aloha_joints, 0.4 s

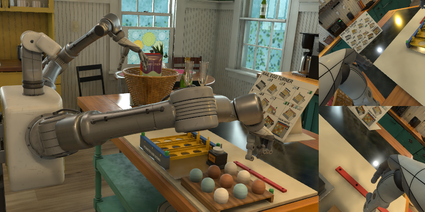R joints 100 70 -102 98 86 -45 41, 745 -302 76, -5 0 -100, 97 22 -5, 14, tips 16 28 122, 18 70 123, 7 47 79, -11 44 71. L joints 68 88 -22 117 100 -90 31, 543 360 296, 0 0 -100, -94 34 0, 104, tips 9 10 133, 25 -112 135, 6 -113 135, -11 -113 131. Torso joints 570. Base. Camera -71 -1136 561, 44 86 -27, 89 -44 4
[1.194, 1.540, -0.381, 2.038, 1.745, -1.574, 0.549, 1.00, 0.009, 0.010, 0.133, 0.025, -0.112, 0.135, 0.006, -0.113, 0.135, -0.011, -0.113, 0.131, 1.752, 1.222, -1.777, 1.708, 1.500, -0.786, 0.720, 0.14, 0.016, 0.028, 0.122, 0.018, 0.070, 0.123, 0.007, 0.047, 0.079, -0.011, 0.044, 0.071, 0.570, 0.000, 0.000, 0.000]

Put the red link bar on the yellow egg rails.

[1.195, 1.541, -0.381, 2.038, 1.745, -1.575, 0.550, 1.00, 0.009, 0.010, 0.133, 0.025, -0.112, 0.135, 0.006, -0.113, 0.135, -0.011, -0.113, 0.131, 1.741, 1.199, -1.803, 1.689, 1.386, -0.829, 0.937, 0.15, 0.016, 0.028, 0.122, 0.018, 0.073, 0.123, 0.006, 0.048, 0.080, -0.011, 0.044, 0.072, 0.570, 0.000, 0.000, 0.000]
